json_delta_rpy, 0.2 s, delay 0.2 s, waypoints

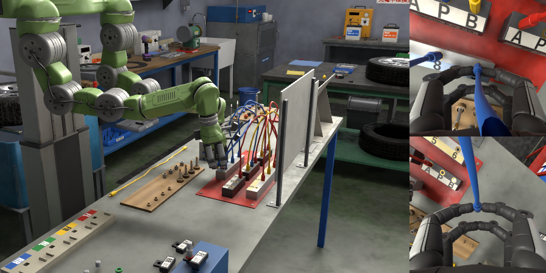R 626 -28 157, 14 10 -99, 58 -81 0, 9, tips 18 -12 131, 18 13 131, -18 5 129, -18 -5 129. L 535 203 39, 12 3 -99, 26 -97 0, 9, tips 17 12 131, 18 -13 131, -18 -5 129, -18 5 130. Base. Camera 1179 -1204 720, -43 84 -34, 89 45 1

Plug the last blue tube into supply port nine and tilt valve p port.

{"right": {"position": {"x": 0.4, "y": 0.2, "z": 0.3}, "rotation": {"roll": 0.0, "pitch": 0.1, "yaw": 0.0}, "grip": 0.00, "thumb": {"thumb_x": 1.0, "thumb_y": 18.0, "thumb_z": -13.0}, "index": {"index_x": -5.0, "index_y": -29.3, "index_z": -24.9}, "middle": {"middle_x": 0.0, "middle_y": -26.2, "middle_z": -22.3}, "ring": {"ring_x": 0.0, "ring_y": 25.2, "ring_z": -22.3}}, "left": {"position": {"x": -5.3, "y": 0.1, "z": -13.8}, "rotation": {"roll": -0.1, "pitch": 0.9, "yaw": 0.0}, "grip": 0.00, "thumb": {"thumb_x": 0.8, "thumb_y": -20.7, "thumb_z": -14.8}, "index": {"index_x": 0.0, "index_y": 32.2, "index_z": -24.9}, "middle": {"middle_x": 0.0, "middle_y": 27.0, "middle_z": -23.0}, "ring": {"ring_x": 0.0, "ring_y": -26.9, "ring_z": -22.9}}, "base": {"forward": 0.0, "left": -0.1, "turn_left": 0.0}}
